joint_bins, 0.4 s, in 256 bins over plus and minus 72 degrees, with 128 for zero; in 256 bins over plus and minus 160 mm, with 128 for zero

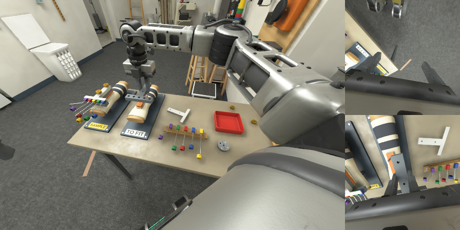R joints 94 26 -92 69 -86 91 85, 549 -155 985, 0 0 -100, -67 -74 0, 25. L joints -30 126 50 123 -57 84 -125, 334 227 1095, 0 0 -100, 0 100 0, 110. Torso joints 413. Base. Head -31 47. Camera 108 -41 1285, 59 -35 -73, -51 -86 0

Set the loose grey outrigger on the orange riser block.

126 118 127 114 127 126 124 27 128 128 128 128 128 128 128 255 128 128 128 128 128 128
